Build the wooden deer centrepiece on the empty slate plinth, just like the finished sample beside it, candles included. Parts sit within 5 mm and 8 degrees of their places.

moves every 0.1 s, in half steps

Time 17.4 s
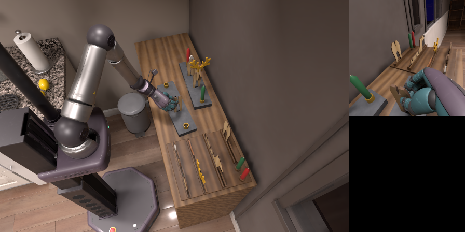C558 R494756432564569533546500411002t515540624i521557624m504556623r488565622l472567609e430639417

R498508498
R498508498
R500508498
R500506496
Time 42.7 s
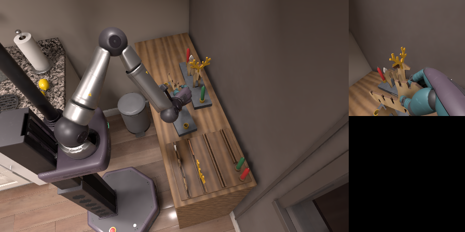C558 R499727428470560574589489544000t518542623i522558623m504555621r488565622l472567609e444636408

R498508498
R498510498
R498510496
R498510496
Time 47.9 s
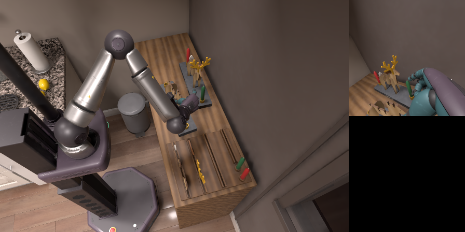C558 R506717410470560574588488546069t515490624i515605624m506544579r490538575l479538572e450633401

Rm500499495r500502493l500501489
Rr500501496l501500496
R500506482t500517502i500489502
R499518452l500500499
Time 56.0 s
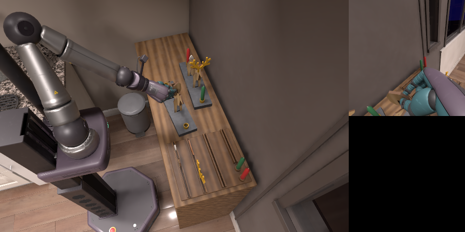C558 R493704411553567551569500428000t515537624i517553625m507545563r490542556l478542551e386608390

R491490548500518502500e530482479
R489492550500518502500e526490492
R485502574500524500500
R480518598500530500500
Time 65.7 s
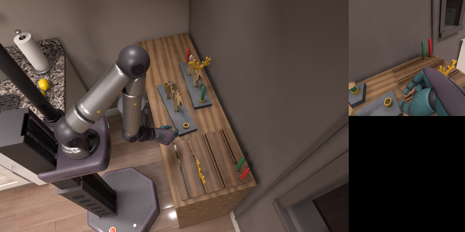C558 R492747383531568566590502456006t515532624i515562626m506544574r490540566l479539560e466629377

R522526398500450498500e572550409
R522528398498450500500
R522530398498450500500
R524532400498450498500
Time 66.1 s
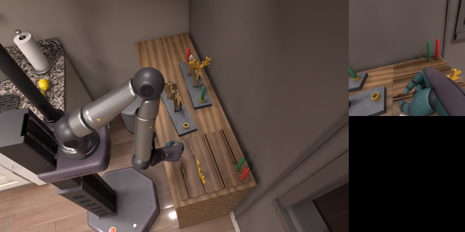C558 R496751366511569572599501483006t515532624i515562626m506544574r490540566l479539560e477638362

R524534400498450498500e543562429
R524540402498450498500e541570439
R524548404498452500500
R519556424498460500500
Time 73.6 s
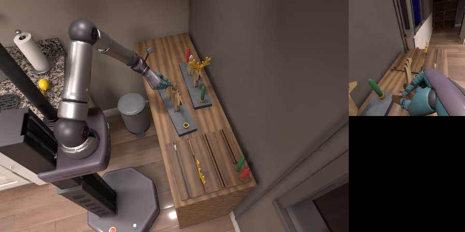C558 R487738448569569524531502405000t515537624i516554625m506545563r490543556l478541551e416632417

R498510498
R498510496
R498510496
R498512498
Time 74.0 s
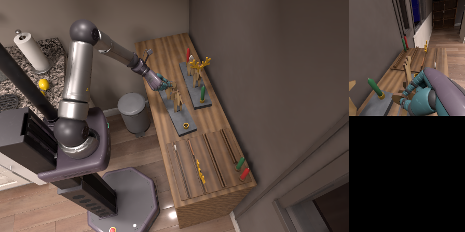C558 R487740447569568524530503405000t515537624i516554625m506545563r490543556l478541551e417634418

R498512498
R498512498
R500510498
R500510498
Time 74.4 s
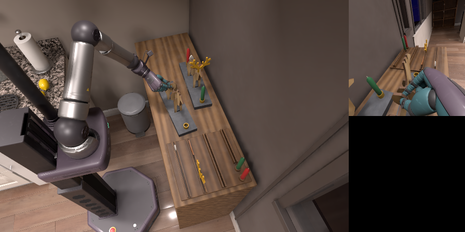C558 R487742448569568524530503405000t515537624i516554625m506545563r490543556l478541551e417636419

R498512496
R498512496
R498512498
R498510498
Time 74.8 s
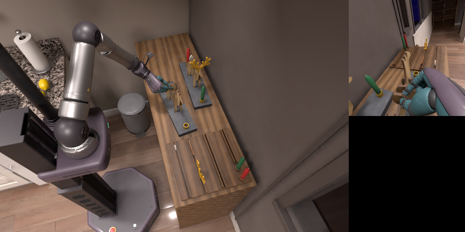C558 R487744447569568524531503405000t515537624i516554625m506545563r490543556l478541551e417637420

R498512498
R498512496
R498512496
R500510496
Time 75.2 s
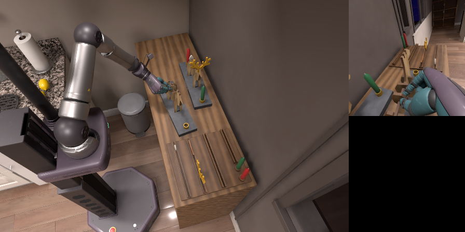C558 R487747448569568524530503405000t515537624i516554625m506545563r490543556l478541551e417639420

R500510498
R498512498
R498512498
R498512498
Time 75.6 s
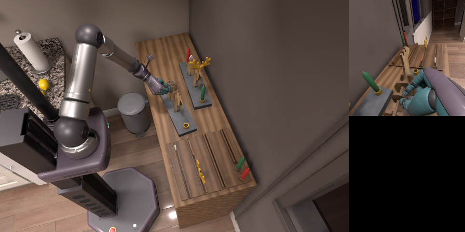C558 R487749448569568524530503405000t515537624i516554625m506545563r490543556l478541551e418641421

R498512498
R498510498
R498506498
hold
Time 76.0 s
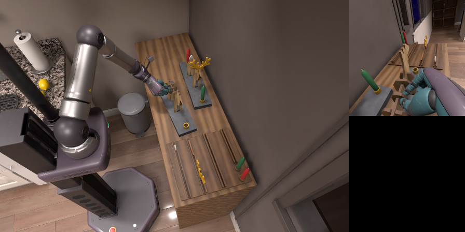C558 R487751448569568524530503405000t515537624i516554625m506545563r490543556l478541551e418642422

hold
hold
Rt501504499i501496499
Rt499500500i500499500
Rt500498500i500502500
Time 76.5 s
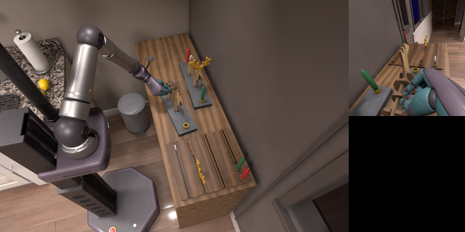C558 R487751448569568524530503405000t515537624i516554626m506545563r490543556l478541551e418642422

Rt500496500i499504500
Rt500496500
Rt500498500i499505500m500500501r500500501l500500501
Rm500498504r500500503l500500503
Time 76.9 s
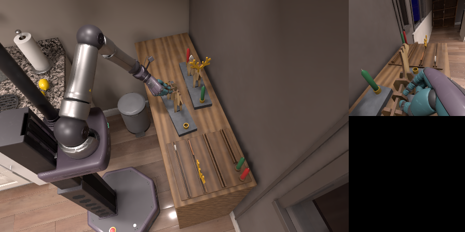C558 R487751448569568524530503405004t515533624i516559626m506545564r490543557l478541552e418642422

Rm500499503r500499504l500499503
R492486494m500499507r500498507l501498505
R478466488m500500505
R466446477500498500500m500500503r500500503l500500503e472450477
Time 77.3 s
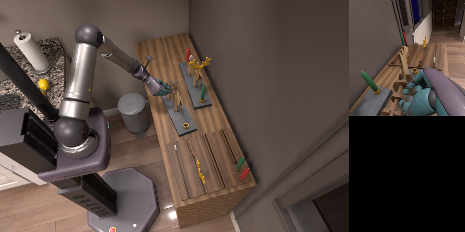C558 R485748447569568524531503405004t515533624i515561626m506543571r490541564l479539557e417640421

R459436459500494500500m500500502r500500502l500500502
R467444439500484500500m500500502l500500502
R483464420500470498500m500500502
R498484408498460498500m500500502r500499501
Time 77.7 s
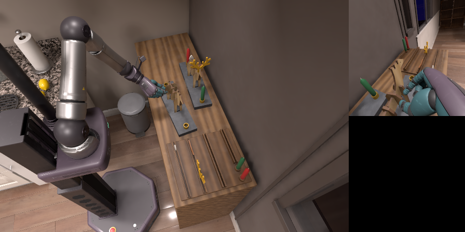C558 R480740439567568530539503408004t515533624i515561626m506543572r490541565l478539559e411629415

R506498404498454500500m500500502
R510506406498454500500
R512510408498456500500
R514514410498456500500
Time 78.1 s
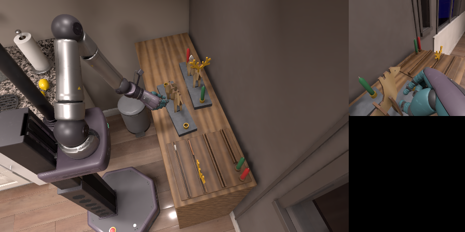C558 R482741422556567548565501424004t515533624i515561626m506543574r490540566l478539559e406625412

R516516412498456500500e548514507
R518520414498456502500e598516500
R518522416498454502500e626526494
R518524416500452502500e638542494
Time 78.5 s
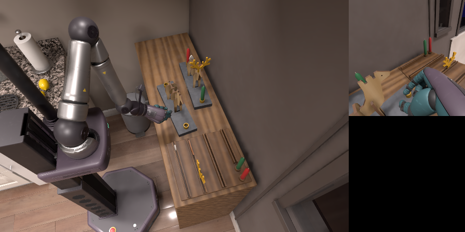C558 R486744407542569560582499443004t515533624i515561626m506543574r490540566l478539559e419628412

R518524416500452502500
R518524414500452502500
R518526414500450502500
R518528414500450502500e637596468
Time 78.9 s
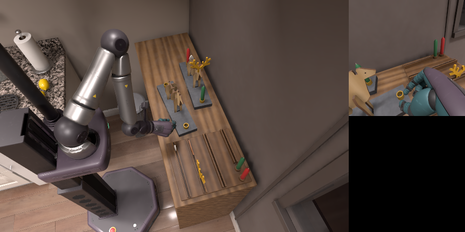C558 R489748393523569568595500469004t515533624i515561626m506543574r490540566l478539559e444639410

R518530414500450502500e625602462
R519530416500452500500e613604454
R521532416500452500500e603604444
R521536418500452500500e591604440
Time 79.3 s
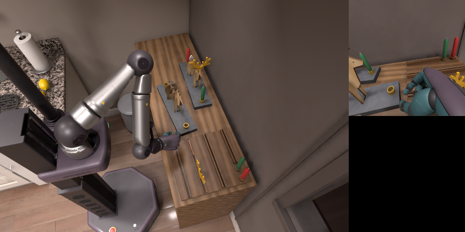C558 R492753381505570572600500493004t515533624i515561626m506543574r490540566l478539559e464656402

R521542420500452500500
R517550428500454500500e573586425
R511558450500464500500e557564431
R506558474500476500500e537546449
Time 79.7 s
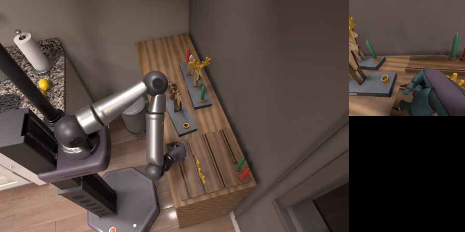C558 R495763368484570570598500522004t515533624i515561626m506543574r490540566l478539559e477672390

R500542492
hold
hold
hold
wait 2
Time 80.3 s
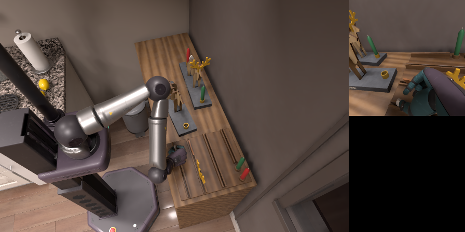C558 R495767368482570569597500525004t515533624i515561626m506543574r490540566l478539559e480675387

hold
hold
R500500500
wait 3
R496518508
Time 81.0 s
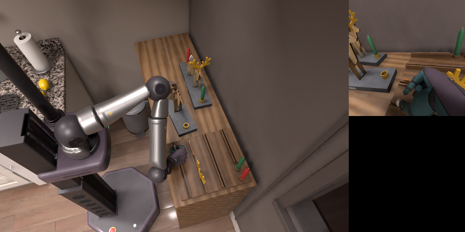C558 R495767368482570569597500525004t515533624i515561626m506543574r490540566l478539559e480675387

R494534518502498500500
R492542524
R492538522
R492524514
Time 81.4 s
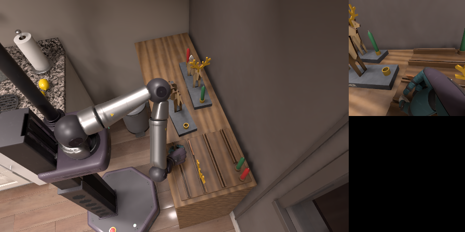C558 R494773371481569570597500526004t515533624i515561626m506543574r490540566l478539559e480679387

hold
hold
hold
R500500498t500504500i501494500
hold
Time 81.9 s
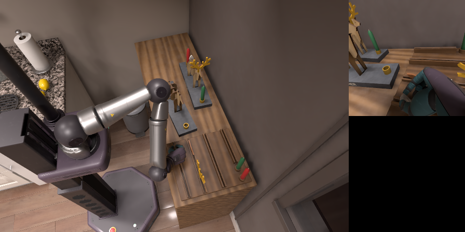C558 R494775372481569570597500526001t515535624i516558626m506543574r490540566l478539559e479680388

Rt500504500i501493500
Rt500504500i501494499
Rt500501500i500497499
Rt501504499i501494498m500500499
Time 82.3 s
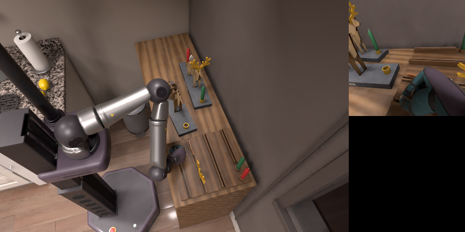C558 R494775372482569570597500526000t515536625i516554626m506543574r490540566l478539559e479680388

Rt501509497i501491497m500500497r500500497l500500497
Rl501500497
R498494498t501509497i502490497m500500497r500500497
R498474500m500500497r500500497l501501498
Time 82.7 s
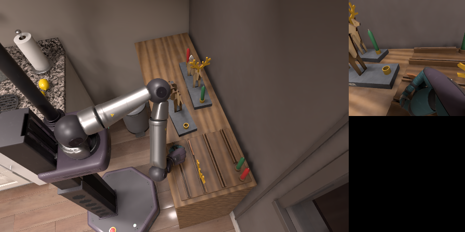C558 R494774372482569570597500526000t515537624i517554626m506543571r490540563l479539556e479679388

R496450502500502500500m500500497r500500497l501500498e488460518
R484424518500512500500m500500497r500500497l500500498e475430530
R473412536500522500500m500500497r500500497l500500498e457406549
R465414557500534500500e439392555
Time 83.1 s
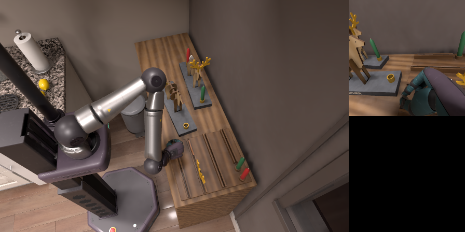C558 R491762376488570571598500518000t515537624i517553626m506544567r491540559l479540553e476669392

R461424569502540500500m500500497r500501498l500501498e427384557
R459434577502546500500e411382556
R461440581502546500500e395380552
R465446585500546500500m500501498r499501499l500501499e377380546
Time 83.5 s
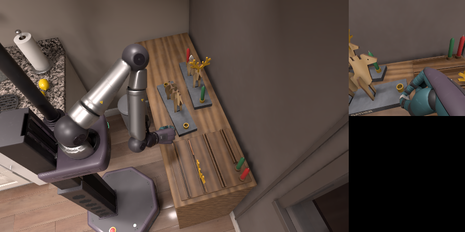C558 R486751390507569572600499491000t515537624i517553626m507544564r491541558l479541552e461649402

R470450587500546502500e363382536
R472452591500546502500e350386525
R476454592500548500500r500501499e344396511
R478456594500548500500e344412501
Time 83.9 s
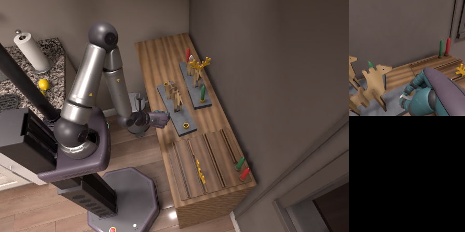C558 R483743406526569567593499464000t515537624i517553626m506545563r490542556l478542551e437629407

R482458594502548500500e350430495
R484462594502546502500
R486466592502546502500
R490468596502544502500e420480493
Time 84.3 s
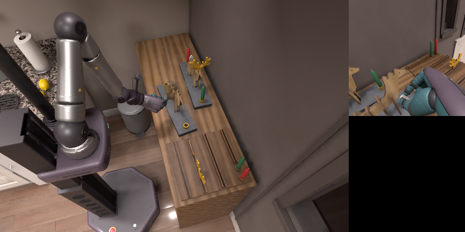C558 R481736422544569558580500440000t515537624i517553626m506545563r490542556l478542551e413619406

R492468596502544502500e462490495
R496470598502546502500e492500500
R500474598500548502500
R502480600500548502500
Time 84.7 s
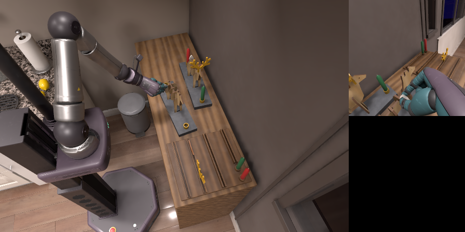C558 R481731440557568545561501421000t515537624i517553626m506545563r490542556l478542551e408619406

R504484602500548502500
R508494602500546502500
R512508602500542502500
R511526582502530502500
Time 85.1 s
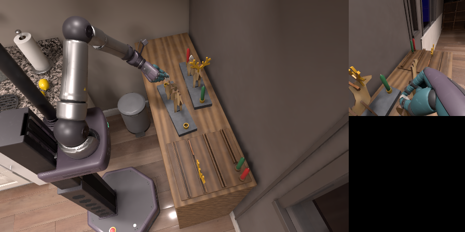C558 R483731457567569528538501408000t515537624i517553626m506545563r490542556l478542551e414628414

R509542550
R504538522502506500500
R500522504
hold
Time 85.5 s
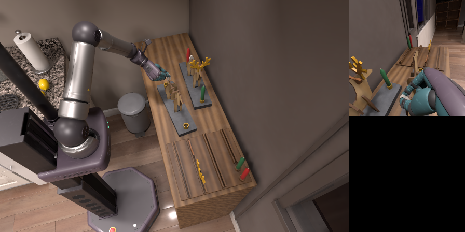C558 R484736462568569526534502406000t515537624i517553626m506545563r490542556l478542551e417637419

hold
hold
R500500496500502500500t503509497r500501499
R500502496500504500500
R500506494500506500500
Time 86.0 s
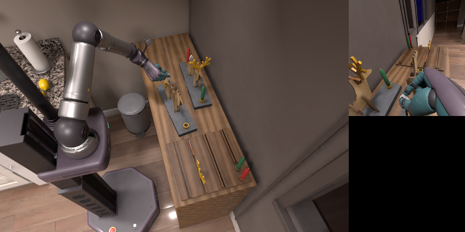C558 R484737462568569525533502406000t516537624i517553626m506545563r490543556l478542551e417637420

R498508496e494514510
R498510496
R498510498
R500510498
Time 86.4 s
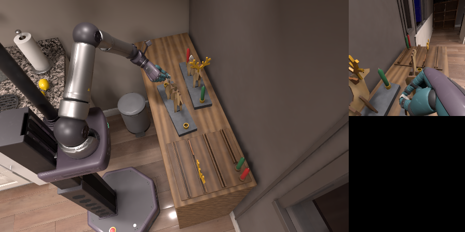C558 R484739461568569524531502405000t516537624i517553626m506545563r490543556l478542551e416639421

R498510498
R498512496
R498512496
R498512496
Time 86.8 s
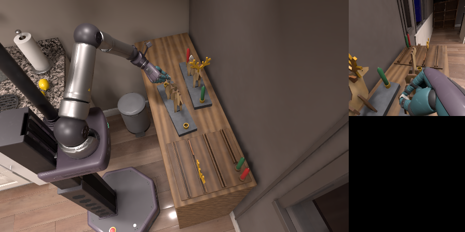C558 R484741461568569524531502405000t516537624i517553626m506545563r490543556l478542551e416641422

R500512498
R498512498
R498512498t501508498
R498512498
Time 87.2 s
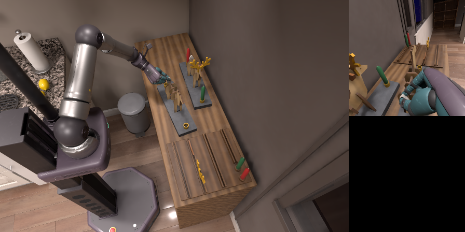C558 R484743462568569524531502405000t516537624i517553626m506545563r490543556l478542551e417642422

R498512498
R500512496
R500512496
Rt502509497i501491497
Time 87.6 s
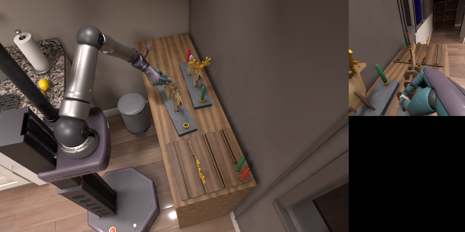C558 R484746461568569524531502405000t516537624i517553626m506545563r490543556l478542551e417644423

R498504498
hold
hold
hold
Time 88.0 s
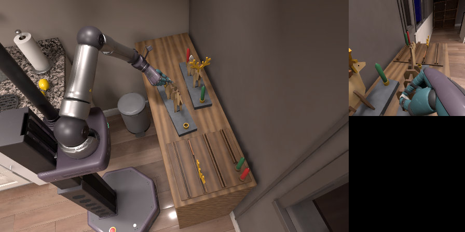C558 R484746462568569524531502405000t516537624i517554626m506545563r490543556l478542551e417645424

hold
hold
R498498496
hold
hold
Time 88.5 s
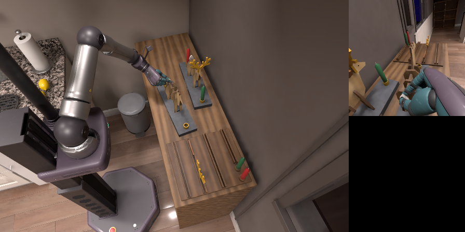C558 R484746461568569524531502405000t516537624i517554626m506545563r490543556l478542551e417645423

hold
Rt501506499i501494498
Rt500501500i500498500
Rt500499500i500502500
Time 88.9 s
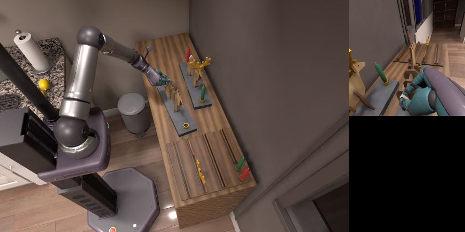C558 R484746461568569524531502405000t516536625i517554626m506545563r490543556l478542551e417645423

Rt500497500i499504500
Rt500494499i499508499m500500501r500500501l500500501
Rt500493499i499508499m500500504r500500503l501498503
Rt499498500i499505500m500499504r500497505l501498505
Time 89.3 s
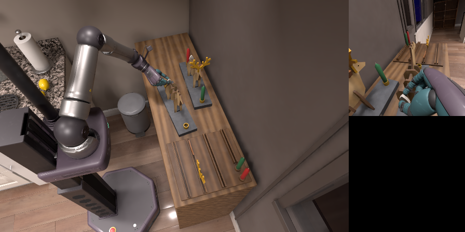C558 R484746461568569524531502405006t516531624i516561625m507544564r490542557l478541552e417645423

Rm500499507r500498506l500499504
R494492494i500499500m500500505r500499503l500499502
R482472490t500501500m500501504r500500502l500500502
R470452481m500500502r500500502
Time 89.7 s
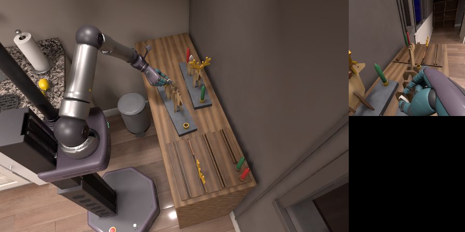C558 R483744461568569524531502405006t515532624i516562626m507544571r490540562l478539557e417643423

R459440467498496500500m500500502l500500502
R461442447496490500500m500500502r500500502
R471458419492478504500r500500502l500500502e469424453
R486476398490468506500m500500501r500500502
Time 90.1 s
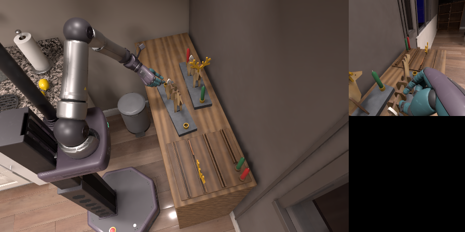C558 R477736451565571527539500408006t515532624i516562626m507544573r490540565l478539559e412631416

R500494386486462508500l501500501
R510504388484460508500
R518512390484458508500
R522516392484458508500
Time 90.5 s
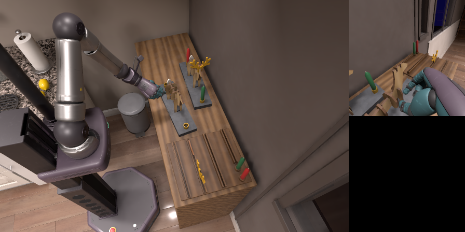C558 R479737433554576536561494421006t515532624i516562626m507544574r490540566l479539560e410621408

R526518392484458510500e500482482
R528520393484458510500e510490490
R532520395484458510500
R536524397484456510500
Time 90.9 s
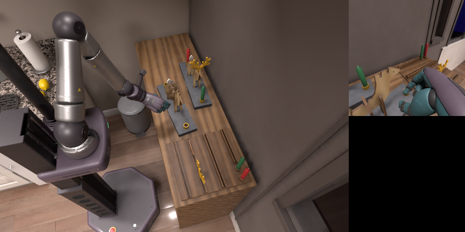C558 R484740415540582540579491439006t515532624i516562626m507544574r490540566l479539560e412619406

R540526399484456510500
R540528401484456510500
R542528405484456510500
R544530409486456510500
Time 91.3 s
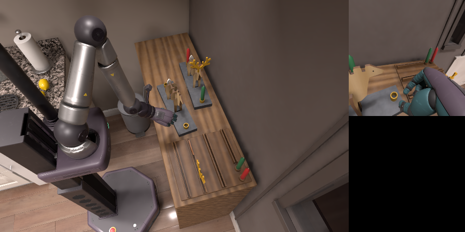C558 R491745398524588540592492462006t515532624i516562626m507544574r490540566l479539560e431619400

R548530411486456510500
R550532413486454510500
R555532415486454508500e605522422
R557534417486454508500
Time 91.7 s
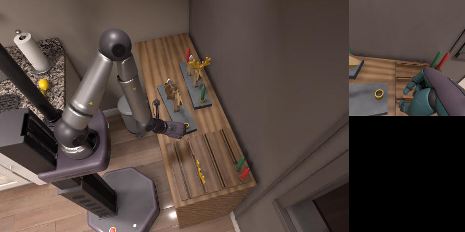C558 R500751384509593537599495488006t515532624i516562626m507544574r490540566l479539560e452622387

R559538419484456508500
R561542421484456508500
R565550425484456510500
R561558433486460508500
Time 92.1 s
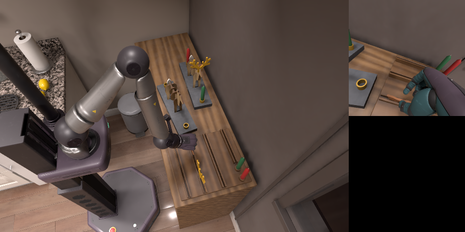C558 R511760370495596529599501514006t515532624i516562626m507544574r490540566l479539560e466628374

R549564451490470506500e561564465
R531562469494482504500
R516542486
hold
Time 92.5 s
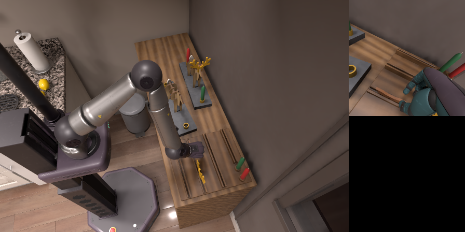C558 R516769365490596524597504525006t515532624i516562626m507544574r490540566l479539560e475638369

R500504498
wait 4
R498498500
hold
hold
